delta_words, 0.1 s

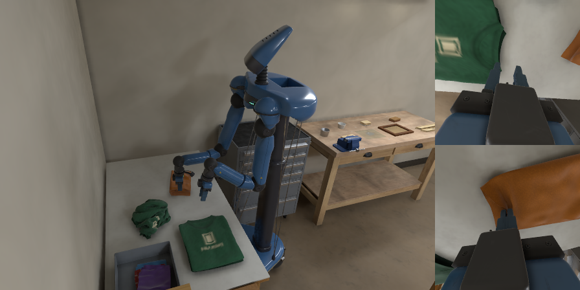R -218 1173 1530, 0 100 5, -7 -5 100, 2. L -55 1043 1288, -19 98 -5, -25 0 97, 32. Base. Camera 1206, 1 48 88, 100 -3 0

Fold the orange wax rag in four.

R down 9 near 2 tipaway 0 open 1 L right 0 B500500500
